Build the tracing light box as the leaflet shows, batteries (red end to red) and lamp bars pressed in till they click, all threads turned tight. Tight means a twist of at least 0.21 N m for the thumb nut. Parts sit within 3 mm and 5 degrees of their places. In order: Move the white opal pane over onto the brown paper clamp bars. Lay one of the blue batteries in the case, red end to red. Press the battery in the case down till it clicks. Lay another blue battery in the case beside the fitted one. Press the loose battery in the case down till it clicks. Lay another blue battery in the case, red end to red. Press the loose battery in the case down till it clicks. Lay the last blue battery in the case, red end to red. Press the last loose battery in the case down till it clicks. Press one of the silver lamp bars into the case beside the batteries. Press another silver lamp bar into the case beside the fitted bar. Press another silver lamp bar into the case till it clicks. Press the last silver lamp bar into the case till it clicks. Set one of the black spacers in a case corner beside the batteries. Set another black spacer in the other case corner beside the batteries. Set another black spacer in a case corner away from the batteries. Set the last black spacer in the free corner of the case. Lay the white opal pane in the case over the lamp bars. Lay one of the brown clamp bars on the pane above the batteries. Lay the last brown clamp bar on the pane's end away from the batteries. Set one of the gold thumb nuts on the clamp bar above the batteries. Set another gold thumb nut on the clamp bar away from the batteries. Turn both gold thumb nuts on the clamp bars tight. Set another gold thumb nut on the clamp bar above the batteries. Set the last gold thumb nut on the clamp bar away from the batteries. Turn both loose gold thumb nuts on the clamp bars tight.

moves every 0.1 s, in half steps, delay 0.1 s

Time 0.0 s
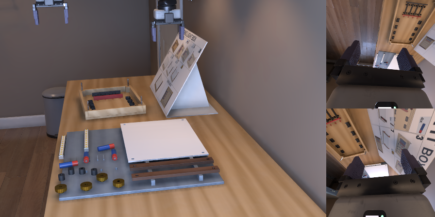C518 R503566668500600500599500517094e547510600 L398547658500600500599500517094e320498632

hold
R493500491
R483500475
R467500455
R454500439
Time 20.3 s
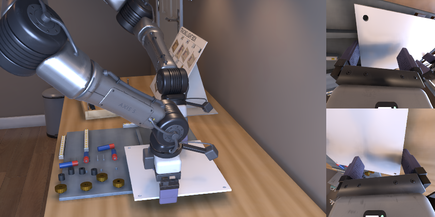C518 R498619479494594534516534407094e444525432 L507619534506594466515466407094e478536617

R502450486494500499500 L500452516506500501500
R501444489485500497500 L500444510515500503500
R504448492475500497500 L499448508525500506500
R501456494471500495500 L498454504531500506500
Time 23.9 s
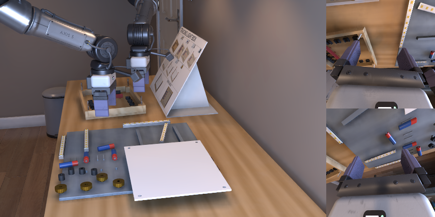C518 R456599559500600500491500400094e393513525 L479599620500600500491500400094e479524696

hold
hold
hold
hold
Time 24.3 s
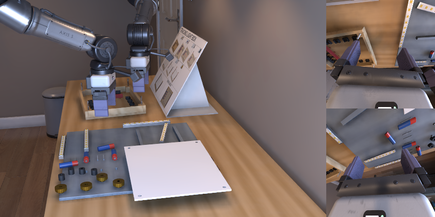C518 R456599559500600500491500400094e393513525 L479599619500600500491500400094e479524695

R491502482500494500492 L496496527
R478506463500488500477 L490490554
R466512445500482500500 L488486581
R459514433500476500462 L485484597e531490593
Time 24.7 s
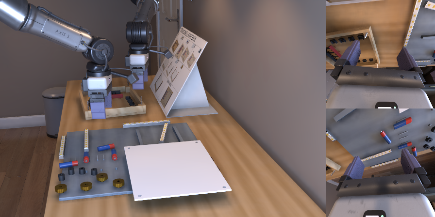C518 R452600552500600500499500400094e391507523 L477597629500600500491500400094e483524706

R454514424500474500500 L484484605e529486600
R454514424500474500460 L481482605e520486599
R454516424500474500500 L481482605e513484600
R454516424500474500460 L484482605e507482599
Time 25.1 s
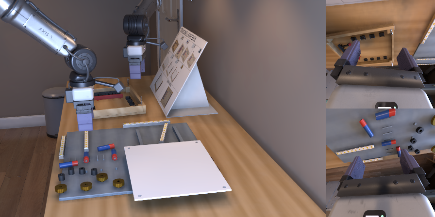C518 R442604536501600500518500402081e389497520 L474593651500600500491500400094e488520727

R458524426500476500460 L484484605e503482600
R462534433498478501460 L481484605e497480599
R473542457498484501463 L481484605e492476599
R485542481500492500500 L484482605
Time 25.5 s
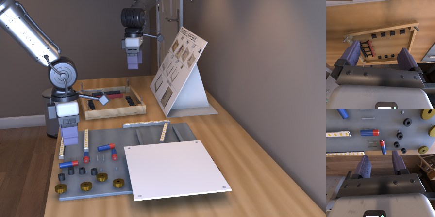C518 R434610522500600500533500406045e388496520 L470590673500600500491500400094e488516748

R496526495 L482482606
L482482606
R502500499 L483484603e468464597
L483484603
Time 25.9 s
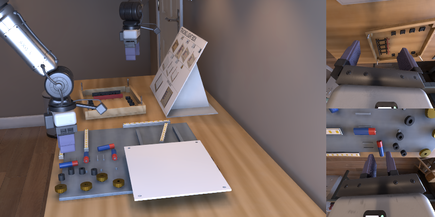C518 R434614522501600500534500406026e388499521 L467586696500600500491500400094e482510770

L483482603
L481482605
L483484603e434454594
L484484605e426448590
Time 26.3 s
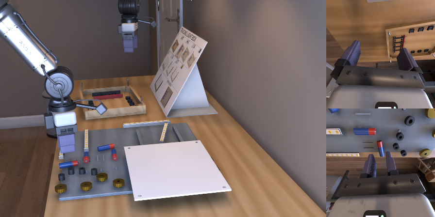C518 R434614522501600500534500406026e388500521 L463582718500600500491500400094e469501792

L484482605e415448586
L481482605
L482484602e388458577
L483482603e377458567
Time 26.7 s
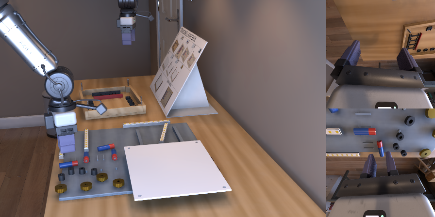C518 R434614522501600500534500406026e388500521 L460578740500600500491500400094e449490810

L482482606
R500500500 L483484603
L486486585
L488488566
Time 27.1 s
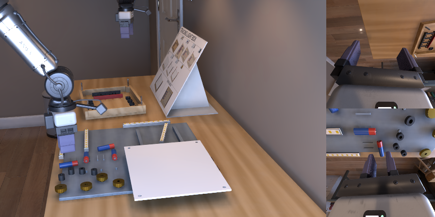C518 R434614522501600500534500406026e388500521 L457575759500600500491500400094e429483818

L496494537
hold
L500500500
hold
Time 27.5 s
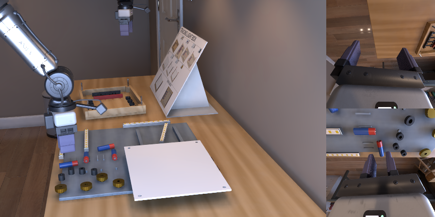C518 R434614522501600500534500406026e388500521 L456574766500600500491500400094e419479820

hold
hold
hold
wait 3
R500512500
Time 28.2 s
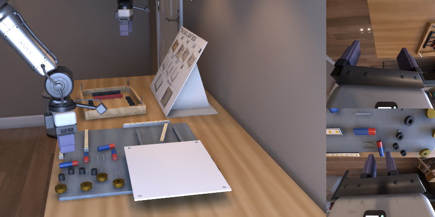C518 R434614522501600500534500406026e388500521 L456574766500600500491500400094e419479820

R500526500
R498538501
R500542500
R502540499
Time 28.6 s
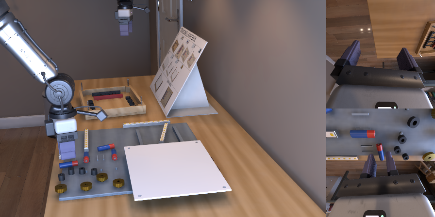C518 R434621522501600500534500406026e387507523 L456574766500600500491500400094e419479820

R500532500
R500518500
hold
hold
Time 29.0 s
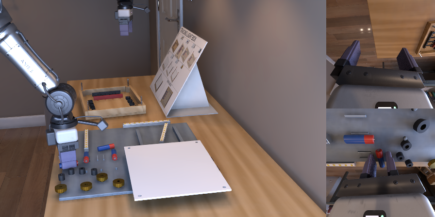C518 R434625522501600500534500406026e388511525 L456574766500600500491500400094e419479820

R500500500500500500473
R500500500
hold
hold
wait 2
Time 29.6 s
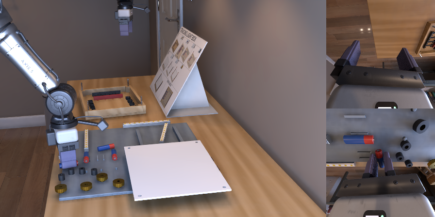C518 R434625522501600500534500406014e388511525 L456574766500600500491500400094e419479820

hold
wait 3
R500476500
R500450503
R501422504498504501500
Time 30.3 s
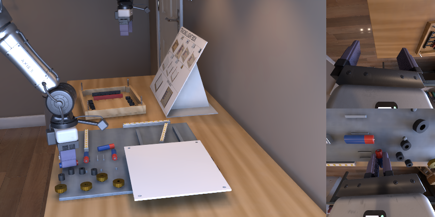C518 R434624522501600500534500406013e387510524 L456574766500600500491500400094e419479820

R502412522500508500500
R507434556500516500500
R507468592501524502500
R509492613503532500500
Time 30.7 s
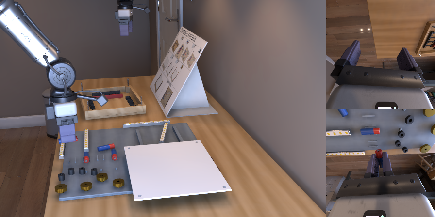C518 R434607527500600499528499404013e388494519 L456574765500600500491500400094e419479820

R510498615502534499500
R510500612500532500500
R512502614500532500500
R512502614500534500500
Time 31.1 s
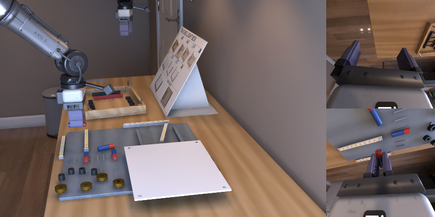C518 R437606554500600500503500400013e386506523 L456574766500600500491500400094e419479820

R510500612500534500500
R510500615502532499500
R512500614502532499500
R512500614500532500500
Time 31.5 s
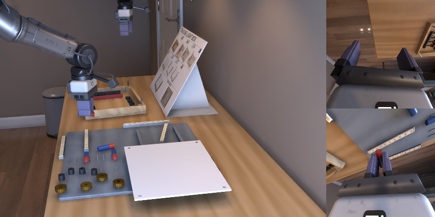C518 R439606575500600500482500402013e385519529 L456574766500600500491500400094e419479820

R510500612500532500500
R509500613500532500500
R509502613500532500500
R510500612500532500500e510580589
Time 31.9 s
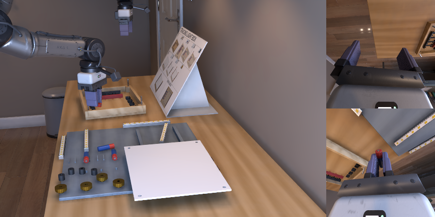C518 R442606602500600499456500410013e385544549 L456574766500600500491500400094e419479820

R512500614500532500500e514574594
R512500614500532500500
R510500615503532500500
R509500613502532499500
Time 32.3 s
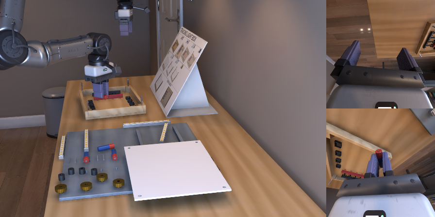C518 R444606626500600499436500423013e388558570 L456574766500600500491500400094e419479820

R510500612500532500500
R510500612500532500500e515536611
R510500612500532500500e515528608
R510500612500532500500e512520611
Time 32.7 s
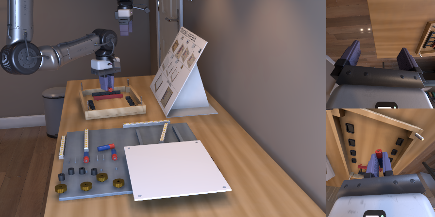C518 R446606647500600500421500438013e389565589 L456574766500600501491501400094e419479820

R509500613500532500500e509510613
R510500612502532499500e509504611
R509504608502532499500e510498605
R508522593500528500500e510494589
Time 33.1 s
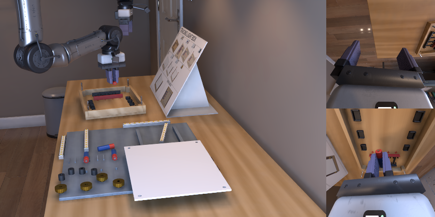C518 R449606671500600500409500459013e392568613 L456574766500600500491500400094e419479820

R506542575500520500500
R504552543502512499500
R501550517502506499500
R500532500
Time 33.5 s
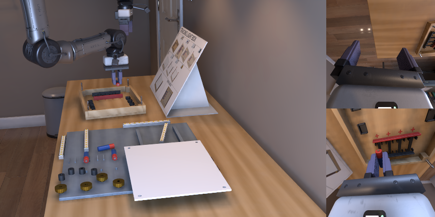C518 R450614687500600500403500474013e394566628 L456574766500600501491501400094e419479820

hold
hold
hold
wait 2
R500500500
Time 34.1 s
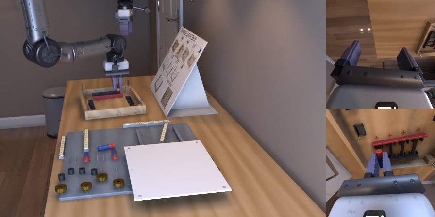C518 R450618687500600500403500475013e394566628 L456574766500600500491500400094e419479820

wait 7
R501510502
R503520500
R503524500
R502522499
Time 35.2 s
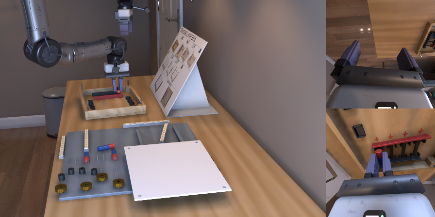C518 R451621687500600500403500475013e395566628 L456574766500600500491500400094e419479820

R500520500
R500518500
R500512500
R500504500500500500510
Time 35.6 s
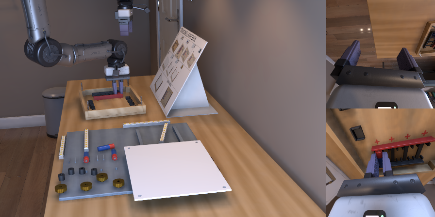C518 R451623687500600500403500475013e395566629 L456574766500600500491500400094e419479820

R500502500500500500507
hold
hold
hold
hold
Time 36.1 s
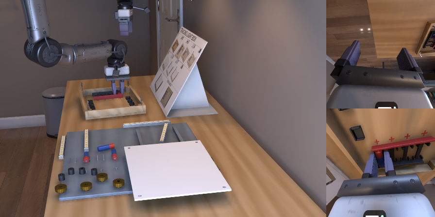C518 R451623687500600500403500475020e395566629 L456574766500600500491500400094e419479820

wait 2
R500494500
R500484500e503500495
R500478500
R500480497
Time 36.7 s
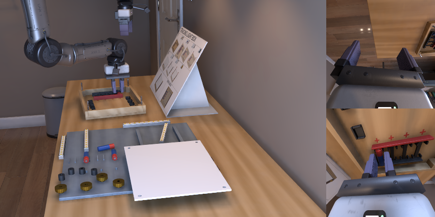C518 R451620687500600500403500475020e395566628 L456574766500600500491500400094e419479820

R499488498
hold
hold
R500500500500500500480
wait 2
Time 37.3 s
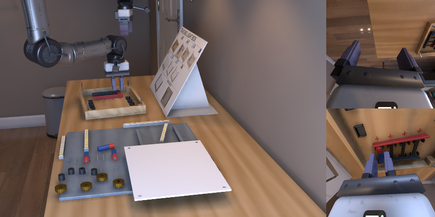C518 R451619687500600500403500475020e395566628 L456574766500600500491500400094e419479820

hold
hold
hold
hold
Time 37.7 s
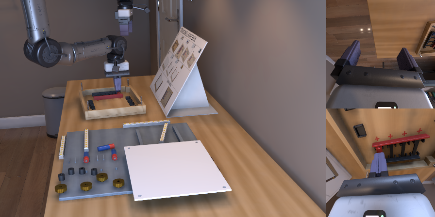C518 R451619687500600500403500475000e395566628 L456574766500600500491500400094e419479820

hold
R500510500
R500520500
R500526500
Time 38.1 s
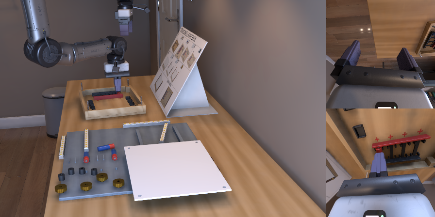C518 R451620687500600500403500475000e395566628 L456574766500600500491500400094e419479820

R500524500
R500520500
hold
hold
R500498500
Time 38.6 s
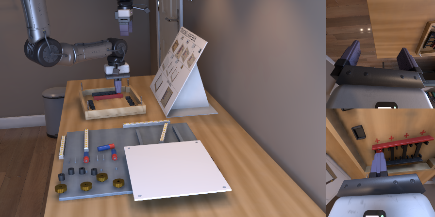C518 R451621687500600500403500475000e395566628 L456574766500600500491500400094e419479820

R500470497
R500432487e493502488
R503414469500502500510e493504478
R506438434500502500506e489506455
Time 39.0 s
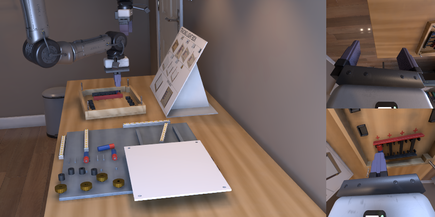C518 R451612685500600500403500475000e394566627 L456574766500600500491500400094e419479820

R507472403500502500507e485506430
R507494384e482504417
R509500383498502501508e485502417
R511502386e485498417
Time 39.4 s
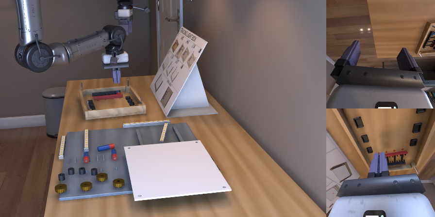C518 R453606662500600500403500476004e390568610 L456574766500600500491500400094e419479820

R512500383500502500506e485494417
R510500384e483490418
R510500384e485486420
R511502386497502500500e486482422
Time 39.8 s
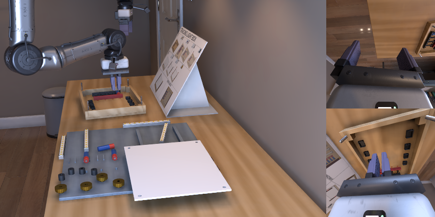C518 R455606638500600500403500477009e387566592 L456574766500600500491500400094e419479820

R511502386497504500504e487478423
R510500384500502500500
R508500386
R510500384500502500500
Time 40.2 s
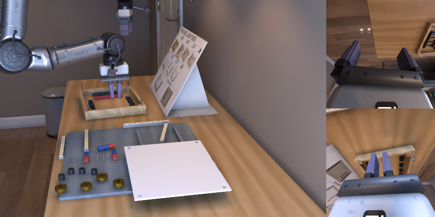C518 R457606613500600500402500478013e383560576 L456574766500600500491500400094e419479820

R510500387500502500504
R510500384498502501500e492466432
R510500384e496464434
R511500386500502500500e495462440
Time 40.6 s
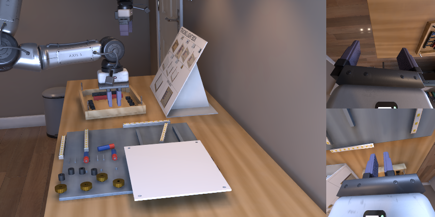C518 R458606592500600500402500480017e382555566 L456574766500600500491500400094e419479820

R510502387500502500505
R510502384500502500500
R510500384
R510498384499502498500
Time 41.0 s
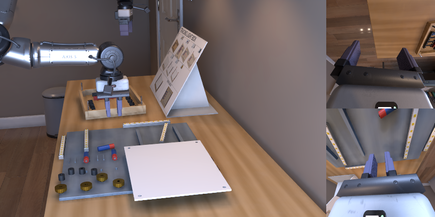C518 R461607564500600500402500481022e381546552 L456574766500600500491500400094e419479820

R510500387499502498504
R511508389500502500500
R509516396
R507530428498502501500
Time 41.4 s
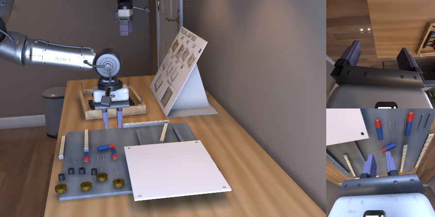C518 R462608541500600501402500482026e384540545 L456574766500600500491500400094e419479820

R501540463
R501532492
hold
hold
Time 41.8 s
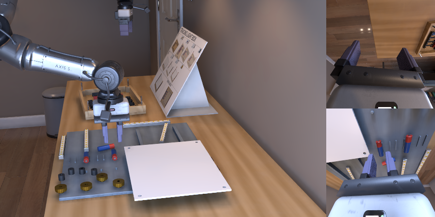C518 R463614536500600500401500483026e386542546 L456574766500600500491500400094e419479820

hold
hold
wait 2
R500512500
R500526500
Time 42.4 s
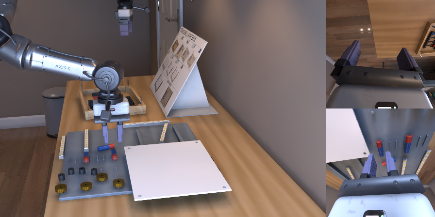C518 R463614536500600500401500483026e386542546 L456574766500600500491500400094e419479820

R500538500
R500542500500502500500
R501538502
R503530500
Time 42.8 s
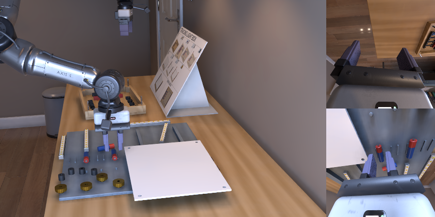C518 R463622536499600500401499484026e389545550 L456574766500600500491500400094e419479820

R500518500
hold
hold
R502500499500500500474
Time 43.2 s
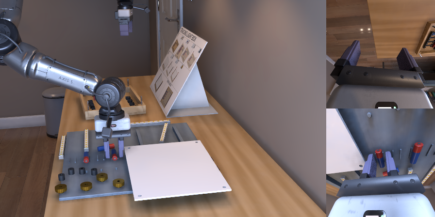C518 R463625536500600500401500484026e390546551 L456574766500600500491500400094e419479820

hold
R500500500
hold
hold
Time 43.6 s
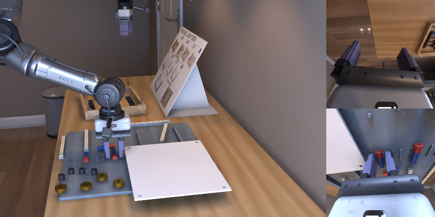C518 R463625536500600500401499484021e390546551 L456574766500600500491500400094e419479820

hold
hold
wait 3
R500478500
R500452500
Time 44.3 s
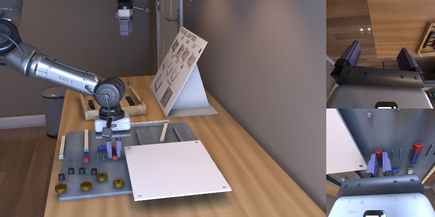C518 R463625536500600500401500484013e390546551 L456574766500600500491500400094e419479820

R499424506e475470469
R498412520e471466467
R492432555
R489466588502498499500
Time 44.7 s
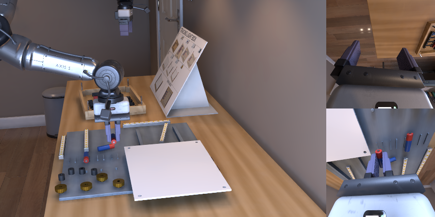C518 R463611538500600499401500484013e385541545 L456574766500600500491500400094e419480820

R483490611
R483498611
R485500609500498500500
R486502611
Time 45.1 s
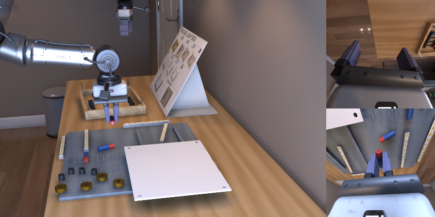C518 R460606561500600500401500483013e380545552 L456574766500600500491500400094e419480820

R485502612501498502500
R483500611501498502500
R485500609500498500500
R485500609500498500500e503530549
